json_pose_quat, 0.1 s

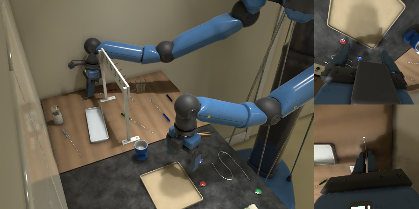R 609 -639 22, 24 2 -97, -31 -94 -10, 12. L 636 -50 66, 0 0 -100, 0 -100 0, 94. Base. Camera 1152 336 796, -56 -55 -62, -71 71 1
{"right": {"position": [0.609, -0.639, 0.022], "rotation": [0.029, -0.979, 0.164, -0.117], "gripper": 0.012}, "left": {"position": [0.636, -0.050, 0.066], "rotation": [0.000, -1.000, 0.000, 0.000], "gripper": 0.094}, "base": [0.000, 0.000, 0.000]}

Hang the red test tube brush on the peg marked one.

{"right": {"position": [0.610, -0.640, 0.016]}}
